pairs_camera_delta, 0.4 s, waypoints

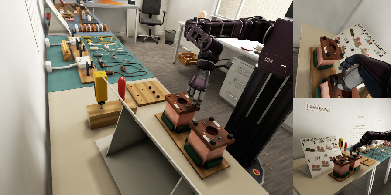R 190 13 653, -10 82 57, -41 49 -77, 28, tips 13 19 105, 20 60 105, 6 60 105, -8 34 54, -19 33 48. Base. Camera 519, 10 -81 -57

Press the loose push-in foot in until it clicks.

position x=-6 y=+19 z=-4 grip=-1 thumb thumb_x=+0 thumb_y=+0 thumb_z=+0 index index_x=+0 index_y=+0 index_z=+0 middle middle_x=+0 middle_y=+0 middle_z=+0 ring ring_x=+0 ring_y=+0 ring_z=+0 little little_x=+1 little_y=+0 little_z=+1 | base forward=+0 left=+0 turn_left=+0.0
